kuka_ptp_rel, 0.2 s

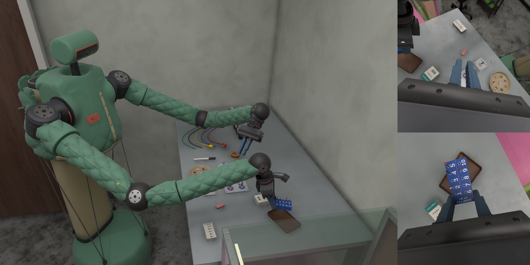R joints 64 5 -47 59 -143 86 22, 1058 31 109, 35 9 -93, 25 -97 0, 40. L joints 56 29 -33 85 -86 99 -57, 869 145 243, -15 -69 -71, -98 21 0, 10. Torso joints 690. Camera 1194 -897 988, -40 76 -51, 89 45 -3

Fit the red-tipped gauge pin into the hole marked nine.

R: PTP_REL {A1 2.07, A2 -0.42, A3 -4.44, A4 -2.38, A5 0.66, A6 -1.22, A7 9.79}
R: GRIP(29.6)
L: PTP_REL {A1 0.09, A2 -0.05, A3 -0.03, A4 0.00, A5 0.00, A6 0.03, A7 0.08}
SET_torso({t1 -0.9})
